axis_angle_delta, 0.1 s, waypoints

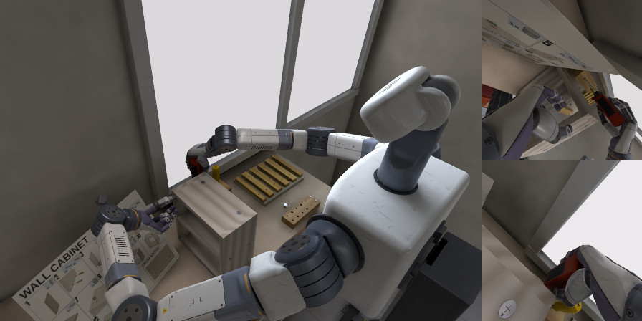R 679 16 224, 6 2 -100, 98 21 7, 36, tips 14 18 124, 21 69 125, 4 69 125, -13 62 122, -28 88 110. L 581 193 246, 1 -100 6, 0 6 100, 37, tips 15 -21 125, 23 -73 126, 6 -72 125, -10 -40 66, -22 -39 59. Base. Camera -71 545 1031, 54 -55 -64, -69 -73 4

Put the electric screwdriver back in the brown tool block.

right position: -0.1 0.0 -0.5; rotation: -0.98 -0.20 0.02 0.1; gripper: 2.2; thumb: 0.2 3.4 -1.0; index: -0.1 -2.2 -0.8; middle: 0.1 -1.6 -0.7; ring: 0.0 0.1 0.0; little: 0.0 0.1 0.0
left position: 0.0 -0.1 0.0; rotation: 0.71 0.71 0.02 0.7; gripper: 3.6; thumb: 0.0 0.0 0.0; index: 0.0 0.0 0.0; middle: 0.0 0.1 0.0; ring: 0.0 0.0 0.0; little: 0.1 0.0 -0.1
base: 0.0 0.0 0.0
